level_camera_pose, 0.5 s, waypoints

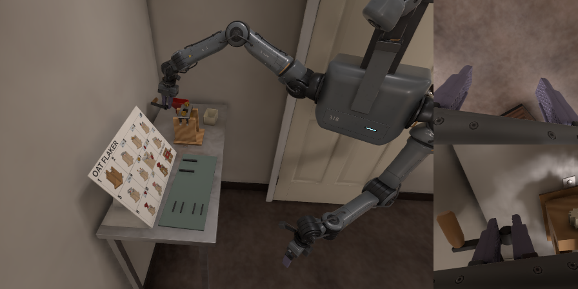R -266 625 1118, -20 98 2, 96 20 -20, 21. L 322 967 473, -5 100 1, 79 3 62, 94. Base. Camera 1623, 0 63 78, 100 0 0
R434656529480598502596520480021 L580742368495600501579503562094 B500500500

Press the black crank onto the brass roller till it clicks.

R460659538464593503593536490009 L581742368495600501579503562094
